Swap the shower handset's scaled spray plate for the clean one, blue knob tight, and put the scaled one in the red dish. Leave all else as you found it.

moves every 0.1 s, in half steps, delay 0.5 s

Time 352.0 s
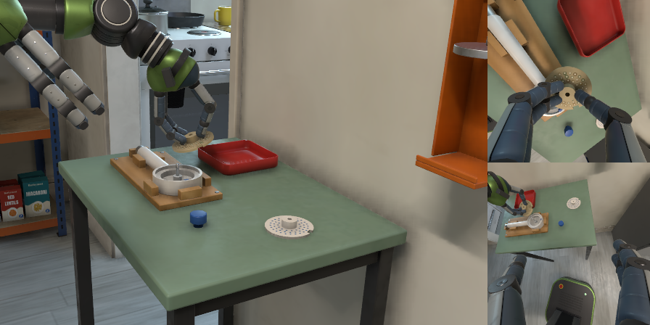C520 R450538417548577542553513416126t500425646i512574647m488574647e354507344 L480575504530595511595470493016t500517644i512484646m488484646e368512468

L543452571477492556500m500506498
L527460545479494553500t500493498i500506499
L516472525485496542500m500506498
L504484509491498527500
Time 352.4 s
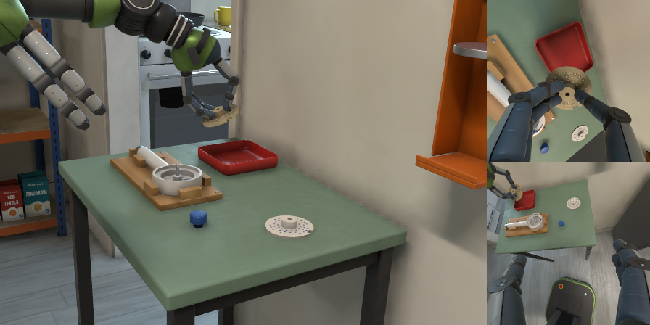C520 R450538417548577542553513416126t500425646i512574647m488574647e354507344 L491568524534593513594465501015t500517645i512485646m488484646e377509475

L499490502
hold
hold
hold
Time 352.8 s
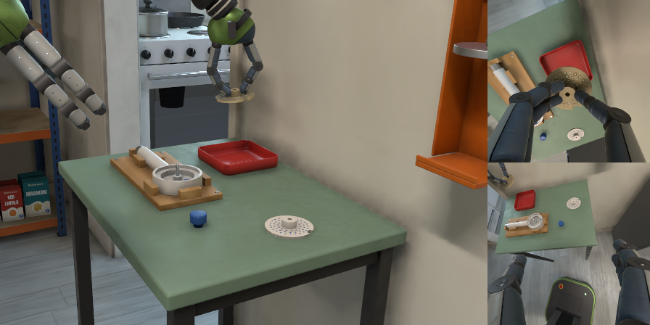C520 R450538417548577542553513416126t500425646i512574647m488574647e354507344 L498561535506600502600494507015t500517645i512485646m488484646e400497489

hold
hold
hold
L499498497
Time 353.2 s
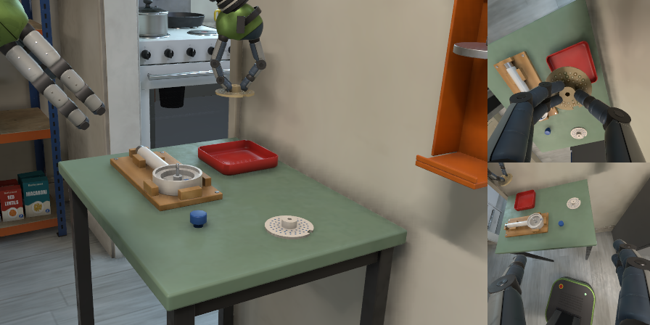C520 R450538417548577542553513416126t500425646i512574647m488574647e354507344 L498560536497600499600503508015t500517645i512485647m488484646e407491493

hold
hold
hold
R498500499
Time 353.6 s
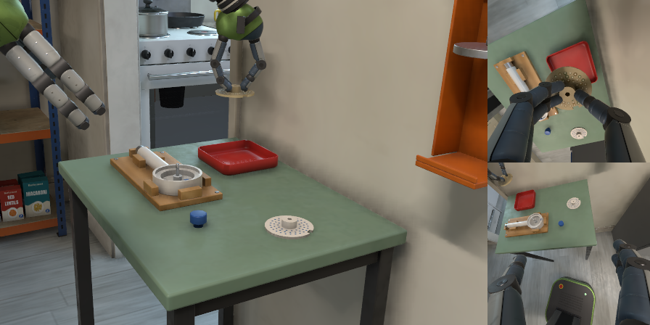C520 R450538417548577542553513416126t500425646i512574647m488574647e354507344 L498560536497600499600503508015t500517645i512485647m488484646e407490493

R498508499e502508501 L498506499e502506501
R498520499e502522501 L498518499e502520501
R498538499e502540501 L498536499e502538501
R498554499e502552501 L498552499e502550501
R498568499e502556501 L498566499e503554502
R498564499e502558501 L499564497e502554501
R498562496e502556501 L499560497e502554501
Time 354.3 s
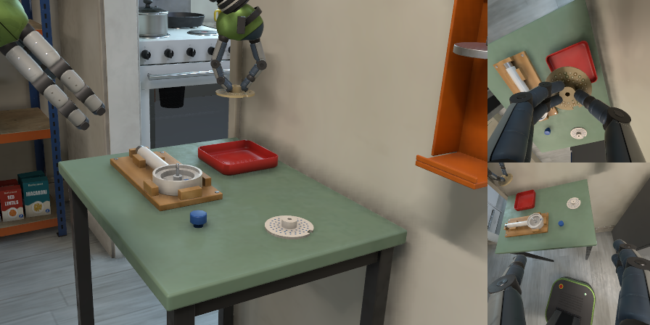C520 R450539417548577542553513416126t500425646i512574647m488574647e354507344 L499560536497600499600503508015t500517645i512485647m488484646e408491493

R498554496e502556501 L499554497e500556500
R498556496e502556501 L497554498e502556501
R498554499e502556501 L497552498e500556500
R498554499e502556501 L498554499e502554501
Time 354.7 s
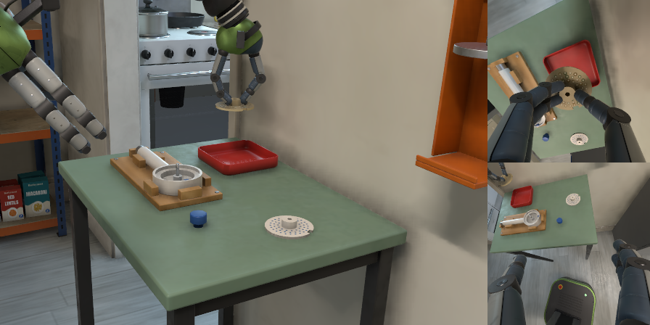C520 R450547417548577542553513416126t500425646i512574647m488574647e354515344 L498568536497600499600503508015t500517645i512485647m488484646e408498493

R498550499e503556502 L498550499e502554501
R498542499e503556502 L498542499e500556500
R498526499e503542502 L498524499e498542499
hold
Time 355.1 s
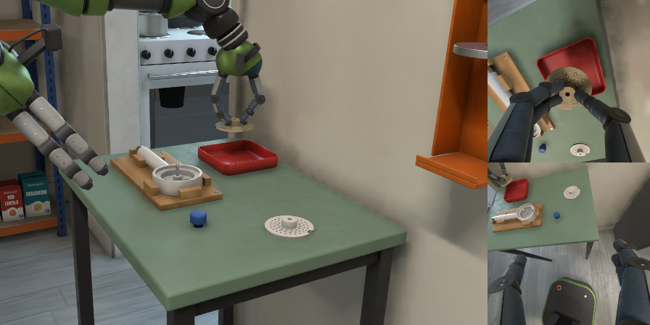C520 R450557417548577542553513416126t500425646i512574647m488574647e353524344 L499578535497600499600503508015t500517645i512485647m488484646e408507493

hold
hold
L498504499
L499510497503500499500
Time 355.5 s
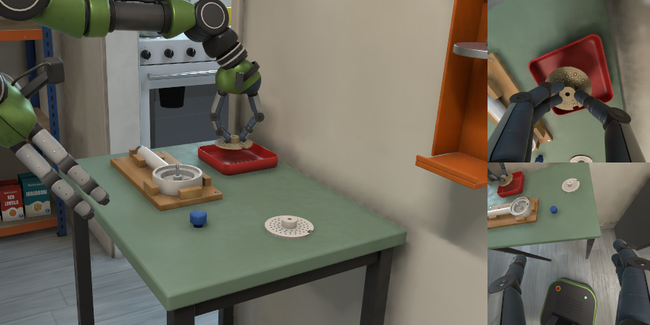C520 R450566417548577542553513416126t500425646i512574647m488574647e354533344 L499587536497600499600503508015t500517645i512485647m488484646e408516493

L499522497504500500500
L498532496
L498534499503500502500
L498530499t500495498i500505498m500504499
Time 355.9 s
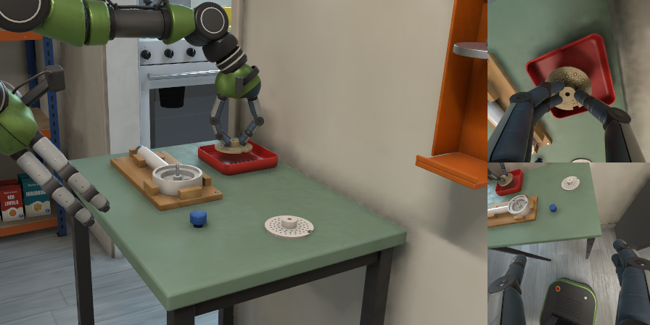C520 R450567417548577542553513416126t500425646i512574647m488574647e354536344 L498588536497600499600503508015t500517645i512485647m488484646e407519493

L498520499t500498499i500502499m500501499
L498510499t500501500i500499500m500499500
L498500499t500502500i500498500m500498500
L498496499t500503500i500496500m500497500
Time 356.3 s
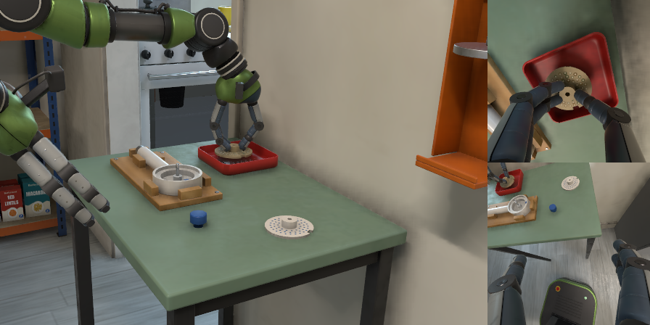C520 R450567417548577542553513416126t500425646i512574647m488574647e354536344 L499592535497600501600503508015t500517645i512485647m488484646e408519493

Lt500504500i500496500m500496500
L498496499t500511500i500488500m500489500
hold
hold
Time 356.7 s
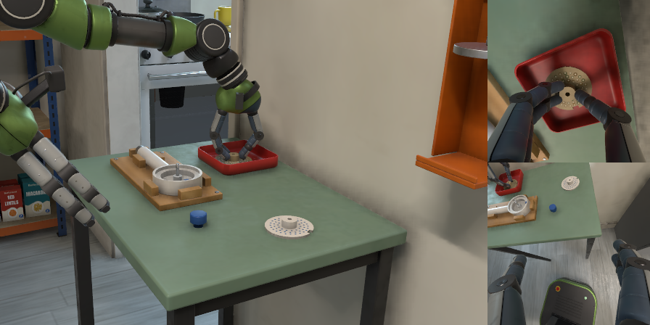C520 R450567417548577542553513416126t500425646i512574647m488574647e354536344 L499596535496600501600504508016t500517645i512485647m488483646e409518493

hold
hold
L497488498
L497476498501500498500
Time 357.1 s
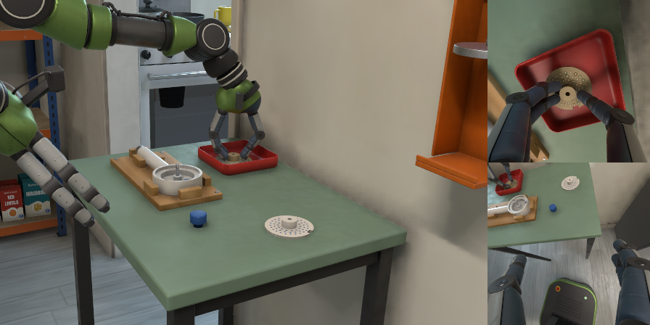C520 R450567417548577542553513416126t500425646i512574647m488574647e354536344 L499596536496600501600504508026t500522645i512479647m488479646e409518493

L498460496501500494500
L500450493503500488500
L501458475506504473500
L506470453511510458500
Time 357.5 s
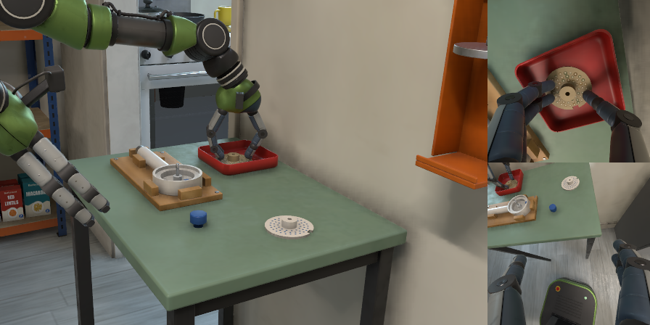C520 R450567417548577542553513416126t500425646i512574647m488574647e354536344 L499596536496600501600504508041t500530645i512471647m488471646e409518493

L513488417515516446500
L522494390517522438500
L528498371520524440500
L531500366521524443500
